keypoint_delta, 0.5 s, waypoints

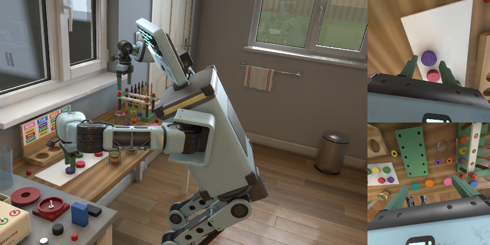R -282 557 1781, 0 100 0, 30 0 96, 110. L -435 786 1275, 0 100 0, -62 0 78, 55. Base. Camera 832, 3 39 92, 100 -9 0

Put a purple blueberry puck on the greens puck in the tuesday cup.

R500500500 L501515500499501500499501500 B500500500
